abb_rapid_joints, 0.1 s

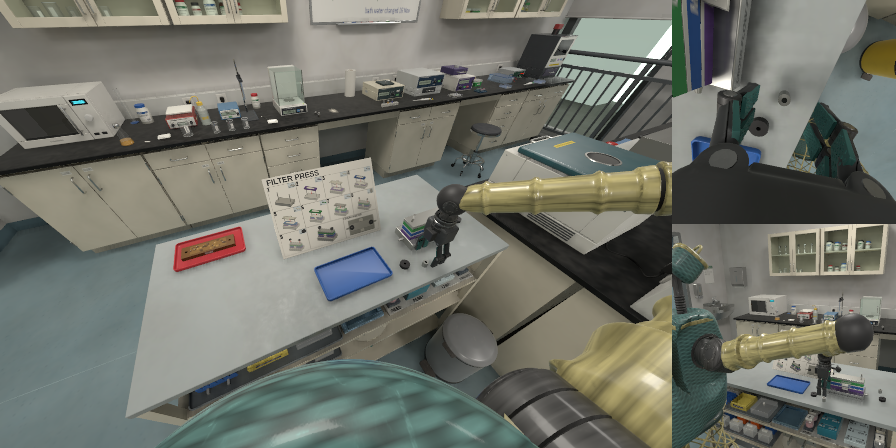R joints 153 70 7 126 -88 -63 -59, 527 -452 74, 0 0 -100, -98 -19 0, 70. Torso joints 684. Base. Head -14 44. Camera 130 -21 686, 70 -17 -69, -24 -97 0
MoveAbsJ [152.6,70.2,7.4,126.3,-87.6,-62.9,-59.1], vmax, fine, tool0;
g_MoveTo 69.9;
Set_torso [683.6];
Set_base [0.0,0.0,0.0];
Set_head [-13.8,44.0];

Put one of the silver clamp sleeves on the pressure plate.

MoveAbsJ [151.3,69.9,7.6,126.1,-88.1,-61.9,-58.9], vmax, fine, tool0;
g_MoveTo 41.9;
Set_base [0.1,0.0,0.0];
